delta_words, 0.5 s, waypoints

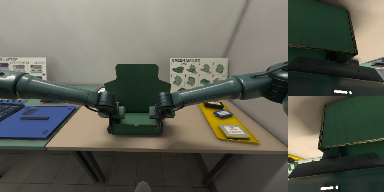R 85 380 380, 6 86 50, -100 6 2, 21. L -151 383 382, -7 87 49, -100 -8 1, 16. Base. Camera 407, 0 53 85, 100 0 0

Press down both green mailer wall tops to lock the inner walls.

R right 1 down 33 tipright 1 close 6 L down 12 away 1 tipaway 1 tipleft 1 close 1 B500500500
